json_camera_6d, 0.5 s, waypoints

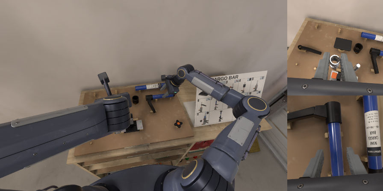R 129 -19 837, -39 47 79, -16 -88 44, 42. L -124 13 513, -26 -13 96, 94 -24 22, 19. Base. Camera 723, 0 -65 -76
{"right": {"position": [0.129, -0.019, 0.837], "rotation": [-0.906, -0.044, -0.422, -0.162, -0.883, 0.440], "gripper": 0.042}, "left": {"position": [-0.124, 0.013, 0.513], "rotation": [-0.206, -0.961, -0.183, 0.945, -0.244, 0.220], "gripper": 0.019}, "base": [0.000, 0.000, 0.000]}

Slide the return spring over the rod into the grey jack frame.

{"right": {"position": [0.129, -0.019, 0.837], "rotation": [-0.906, -0.044, -0.422, -0.162, -0.883, 0.440], "gripper": 0.042}, "left": {"position": [-0.072, 0.001, 0.535], "rotation": [-0.207, -0.961, -0.183, 0.944, -0.245, 0.221], "gripper": 0.000}, "base": [0.000, 0.000, 0.000]}
